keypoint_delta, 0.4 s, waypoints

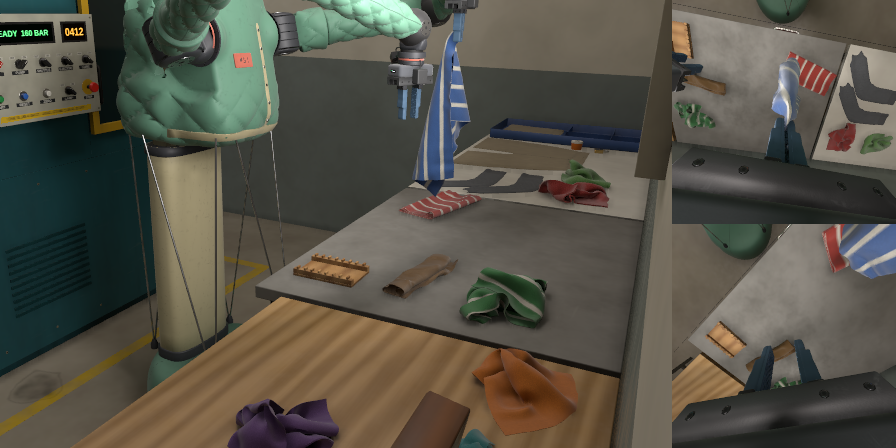R 186 250 1612, 0 100 0, 81 0 58, 30. L 333 71 1811, 0 100 0, 51 0 86, 2. Base. Camera 1393, 1 32 95, 100 -2 0

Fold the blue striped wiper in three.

R500500499500500501500500502 L501500501497499495501499503 B500500500
